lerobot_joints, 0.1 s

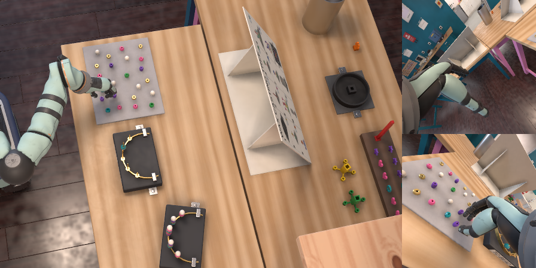R joints 67 86 -50 125 84 -89 98, 520 -290 48, 0 0 -100, 98 -18 0, 21, tips 12 23 104, 20 56 106, 6 56 105. L joints 109 75 -45 104 131 -128 98, 513 226 314, 0 0 -100, -100 0 0, 81, tips 13 10 103, 18 -89 104, 3 -90 105. Torso joints 161. Base. Camera 341 -1144 1874, 21 32 -92, 93 -34 9
{"right_j1.pos": 67.4, "right_j2.pos": 85.9, "right_j3.pos": -50.0, "right_j4.pos": 125.1, "right_j5.pos": 83.8, "right_j6.pos": -88.8, "right_j7.pos": 98.1, "right_grip.pos": 25, "right_thumb_x.pos": 12.4, "right_thumb_y.pos": 22.5, "right_thumb_z.pos": 104.4, "right_index_x.pos": 20.1, "right_index_y.pos": 55.5, "right_index_z.pos": 105.8, "right_middle_x.pos": 5.6, "right_middle_y.pos": 55.8, "right_middle_z.pos": 104.8, "left_j1.pos": 108.5, "left_j2.pos": 75.3, "left_j3.pos": -45.1, "left_j4.pos": 104.1, "left_j5.pos": 131.2, "left_j6.pos": -127.9, "left_j7.pos": 98.5, "left_grip.pos": 100, "left_thumb_x.pos": 12.8, "left_thumb_y.pos": 10.3, "left_thumb_z.pos": 103.3, "left_index_x.pos": 17.8, "left_index_y.pos": -89.0, "left_index_z.pos": 104.3, "left_middle_x.pos": 3.4, "left_middle_y.pos": -89.5, "left_middle_z.pos": 105.2, "t1.pos": 161.2, "forward.pos": 0.0, "left.pos": 0.0, "turn_left.pos": 0.0}

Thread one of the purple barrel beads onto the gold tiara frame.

{"right_j1.pos": 67.1, "right_j2.pos": 85.2, "right_j3.pos": -50.3, "right_j4.pos": 125.2, "right_j5.pos": 83.1, "right_j6.pos": -88.8, "right_j7.pos": 98.6, "right_grip.pos": 26, "right_thumb_x.pos": 12.4, "right_thumb_y.pos": 22.3, "right_thumb_z.pos": 104.4, "right_index_x.pos": 20.1, "right_index_y.pos": 55.6, "right_index_z.pos": 105.8, "right_middle_x.pos": 5.6, "right_middle_y.pos": 55.3, "right_middle_z.pos": 104.7, "left_j1.pos": 108.5, "left_j2.pos": 75.3, "left_j3.pos": -45.1, "left_j4.pos": 104.2, "left_j5.pos": 131.2, "left_j6.pos": -127.9, "left_j7.pos": 98.5, "left_grip.pos": 100, "left_thumb_x.pos": 12.8, "left_thumb_y.pos": 10.3, "left_thumb_z.pos": 103.3, "left_index_x.pos": 17.8, "left_index_y.pos": -89.0, "left_index_z.pos": 104.3, "left_middle_x.pos": 3.4, "left_middle_y.pos": -89.5, "left_middle_z.pos": 105.2, "t1.pos": 161.2, "forward.pos": 0.0, "left.pos": 0.0, "turn_left.pos": 0.0}
